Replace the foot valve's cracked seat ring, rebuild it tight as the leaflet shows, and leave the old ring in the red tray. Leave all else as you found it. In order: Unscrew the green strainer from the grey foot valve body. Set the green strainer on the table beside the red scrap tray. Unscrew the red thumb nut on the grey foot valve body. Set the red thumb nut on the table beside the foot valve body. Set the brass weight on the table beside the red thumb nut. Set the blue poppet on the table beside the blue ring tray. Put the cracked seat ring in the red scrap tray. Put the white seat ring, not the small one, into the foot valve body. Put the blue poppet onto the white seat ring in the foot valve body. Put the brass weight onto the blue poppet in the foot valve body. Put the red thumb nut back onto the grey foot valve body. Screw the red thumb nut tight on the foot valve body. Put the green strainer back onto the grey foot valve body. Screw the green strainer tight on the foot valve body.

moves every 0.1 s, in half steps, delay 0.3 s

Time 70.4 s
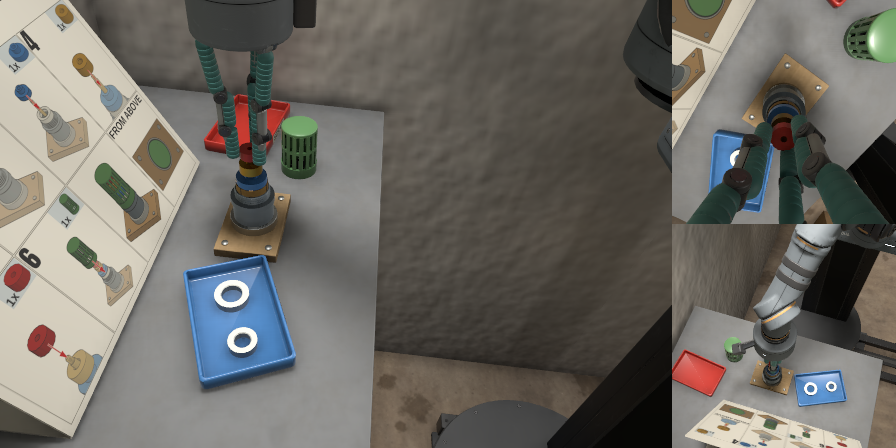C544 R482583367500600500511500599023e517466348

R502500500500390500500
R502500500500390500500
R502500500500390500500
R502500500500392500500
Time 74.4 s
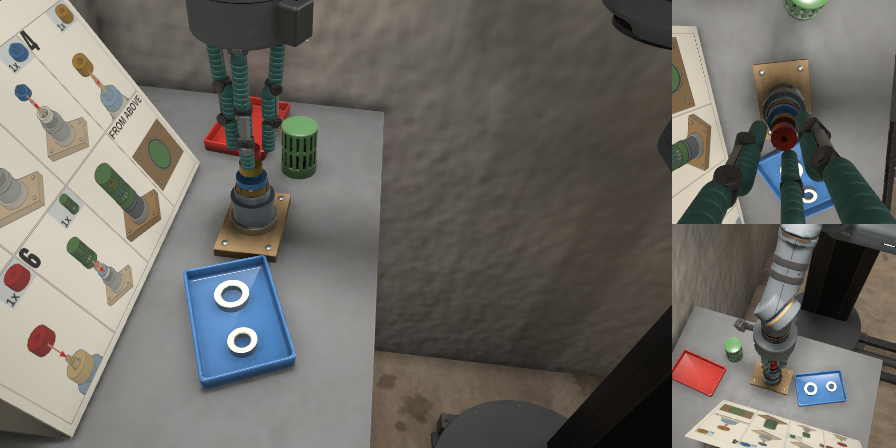C544 R482583367499600500594500534033e519465358

R500500500500522500500
R500500500
R500500500500500500480
hold
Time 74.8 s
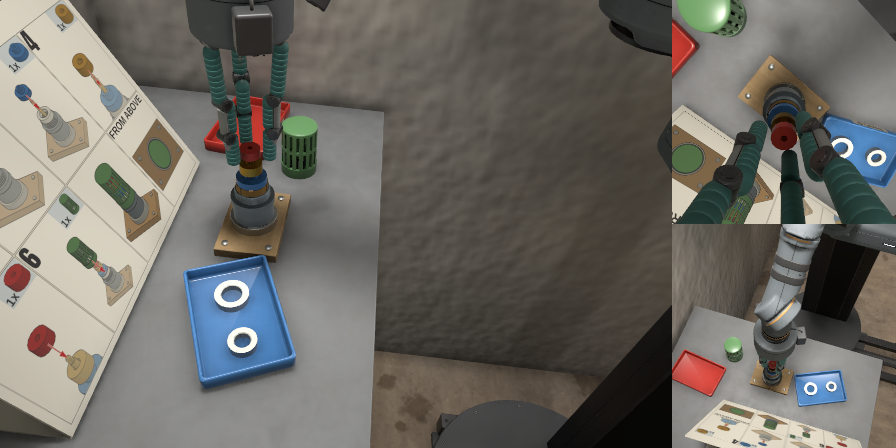C544 R482583367500600500597500475033e519464358

hold
hold
hold
hold
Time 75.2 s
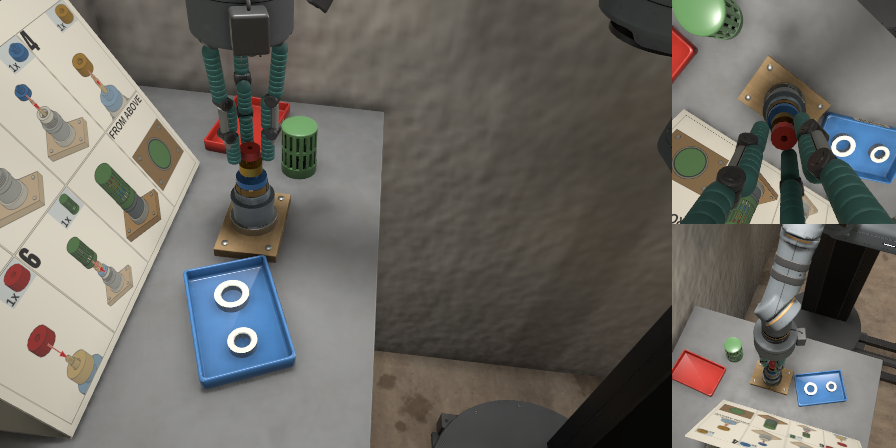C544 R482583367499600500597501475024e519464357

R502500500500494500500
R500500500500466500500
R500498500500434498500
R500498500500418498500
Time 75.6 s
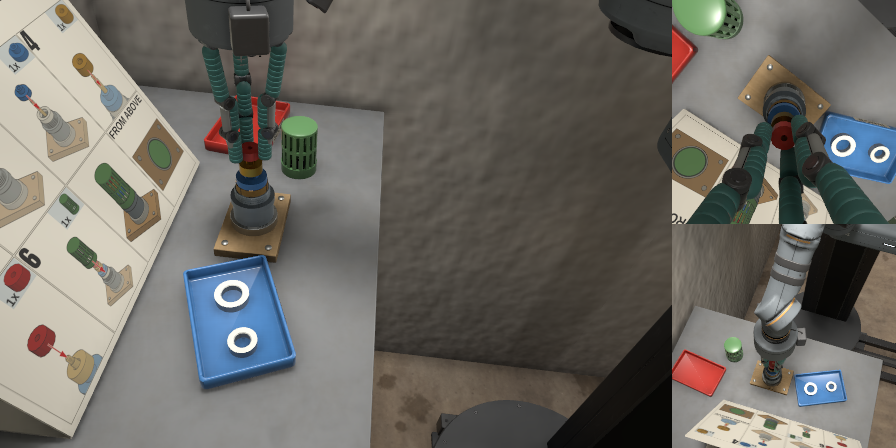C544 R482583367499600500597501475023e519464358

R500496500500418500500
R500496500500418500500
R500496500500418500500
R500496500500416500500
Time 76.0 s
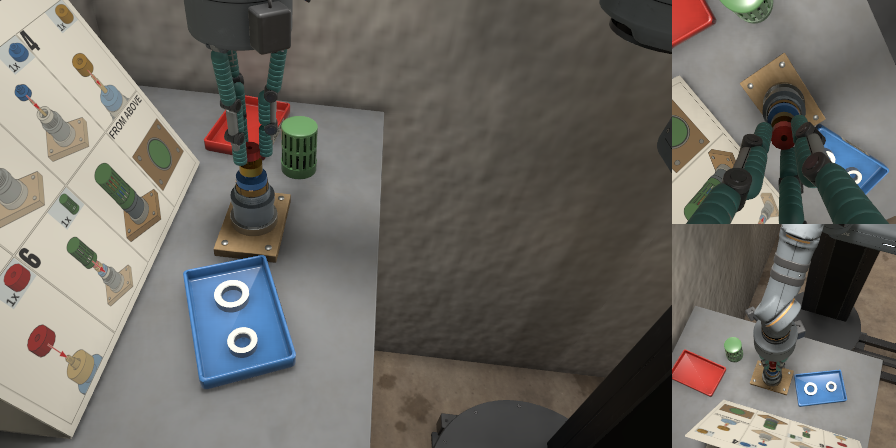C544 R482583367500600500597500523023e519465358

R500498500500422500500
R500500500500452500500
R500500500
R500500500500498500500
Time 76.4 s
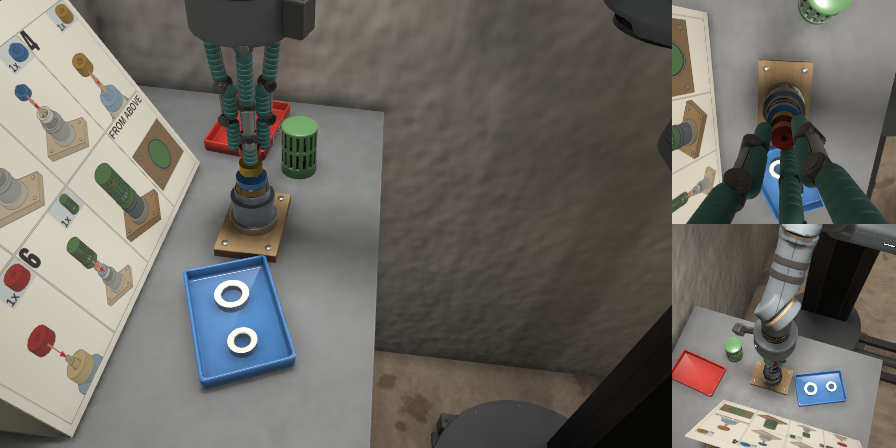C544 R482582367500600500566500575023e520465359

hold
R500498500500502500500
R500484500500508500500
R503468503500516500500
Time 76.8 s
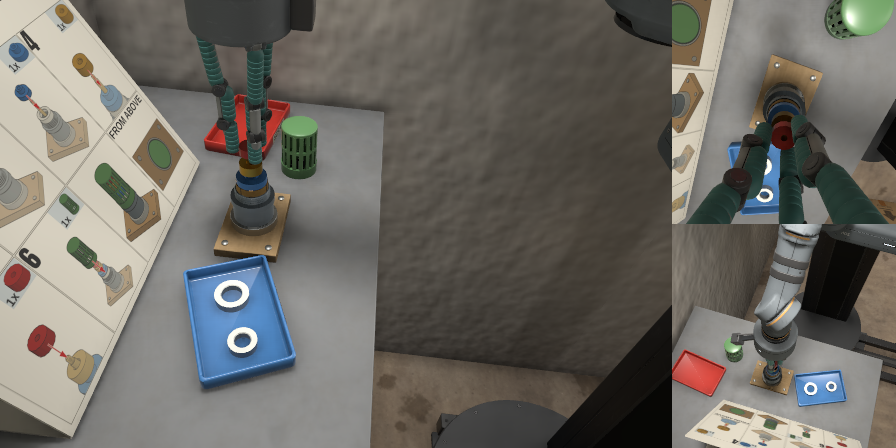C544 R482582367500600500554500584023e520465359

R518462509500524500500
R537466518500530500500
R561478530500534500500
R581494539498534500500
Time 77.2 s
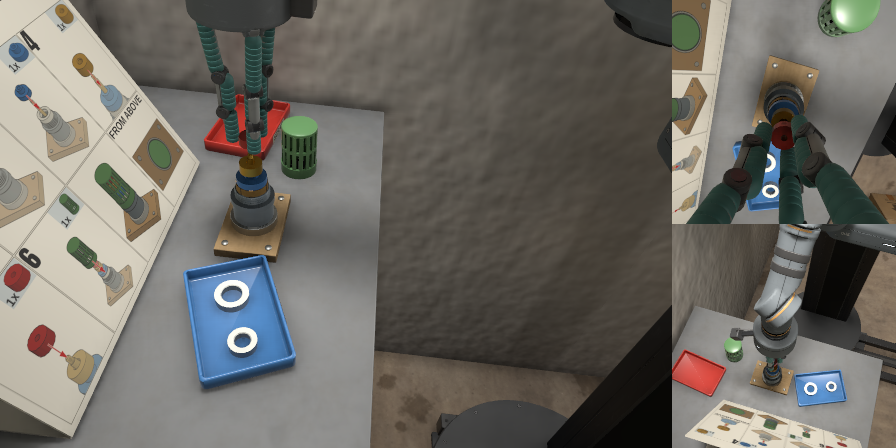C544 R483577368500600500563500577023e524461359

R581514539499532498500
R570532534500532498500
R543560519500532498500
R518586509500530498500
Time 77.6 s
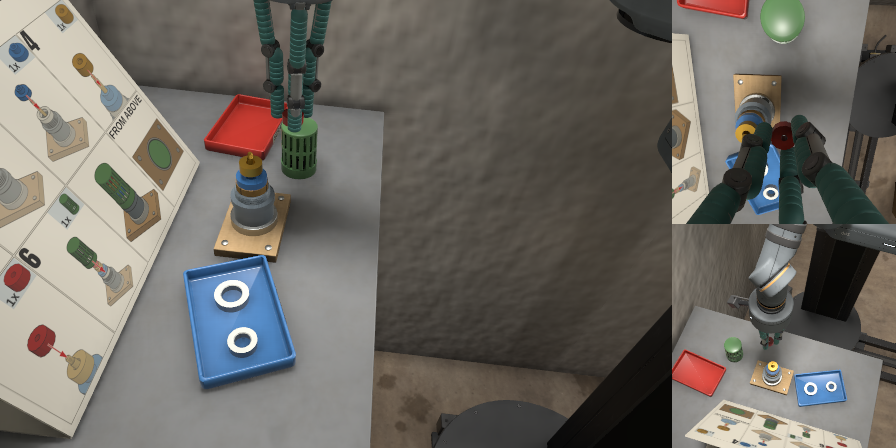C544 R499575375499600500580501559023e534456364

R505600503500524498500
R500604500500516500500
R500594500
R500580500501502502500
